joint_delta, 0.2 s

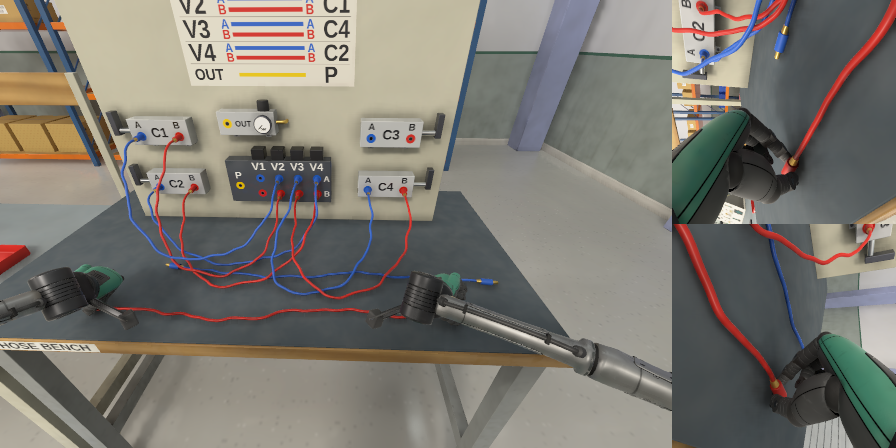R joints 59 41 -74 101 11 -97 48, 529 -245 14, -4 -62 -79, 100 -9 2, 3, tips 14 34 125, 15 62 126, 6 44 74, -10 40 66, -22 39 60. L joints 71 73 -89 90 25 -47 34, 556 522 14, 7 61 -79, -100 8 -3, 4, tips 14 -33 125, 15 -59 127, 6 -43 75, -10 -40 66, -21 -39 59. Torso joints 274. Base. Head 0 28. Camera 132 0 498, 84 0 -54, 0 -100 0

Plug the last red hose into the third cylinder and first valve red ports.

R499500499497502501500497t503518493i504480492m500500497r500500497l501500497 L499499499497502502499496t502487495i502514494m500500498r500500498l500499499 B500500500
